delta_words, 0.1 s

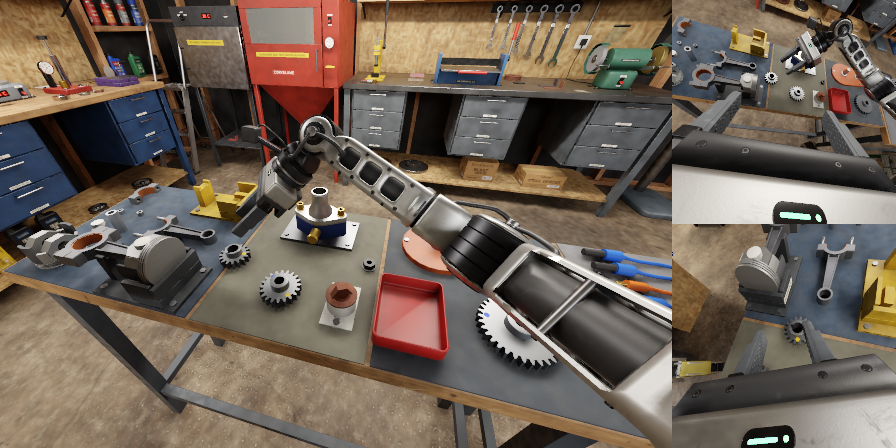R -173 283 385, -73 67 -15, -19 1 98, 50. L -295 67 130, 32 61 73, 94 -10 -33, 110. Base. Head -9 37. Camera 394, 0 60 80, 100 0 0

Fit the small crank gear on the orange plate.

R left 24 down 13 away 15 tipaway 1 ccw 3 L right 0 tipaway 0 B500500500 E501500
